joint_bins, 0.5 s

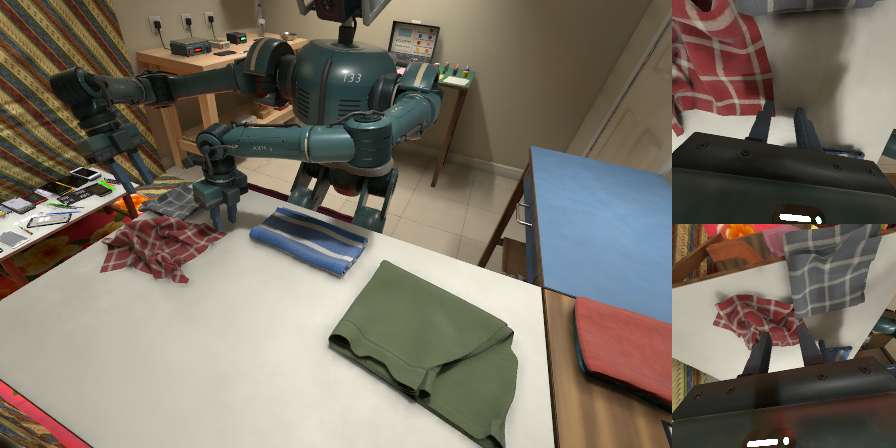R joints 69 56 -54 88 -83 98 -59, 492 -289 871, -1 37 -93, -100 -1 0, 36. L joints 92 -4 -99 77 94 -77 -25, 430 -118 785, 1 -8 -100, -97 26 -3, 30. Torso joints 255. Base. Camera 889 336 1275, -73 -27 -62, -40 91 7

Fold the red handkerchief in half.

128 128 128 128 128 128 128 83 126 127 129 120 127 130 146 70 128 128 128 128
